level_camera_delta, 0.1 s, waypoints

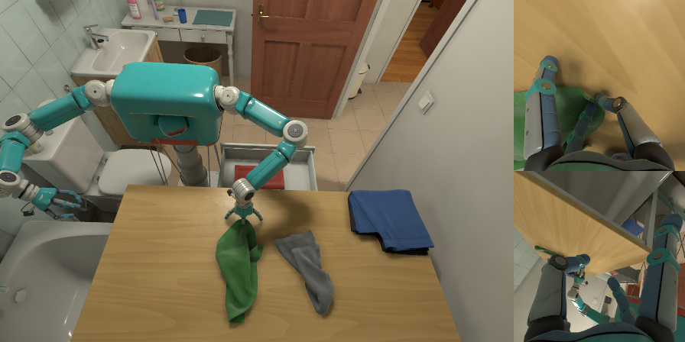R -655 887 418, 66 75 -2, 22 -17 96, 40, tips 0 -27 123, 94 0 110, 0 27 123, -95 0 110. L -14 1022 450, 0 100 -9, 2 9 100, 2, tips 0 3 123, 76 0 122, 0 -13 123, -76 0 122. Base. Camera 1881, 4 82 57, 100 -4 0

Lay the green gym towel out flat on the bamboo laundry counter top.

R501500501500500500499t500500500i502500498m500500499r497500497 L498481498500500500498t500478483i500500500m500532477r500500500 B500500500
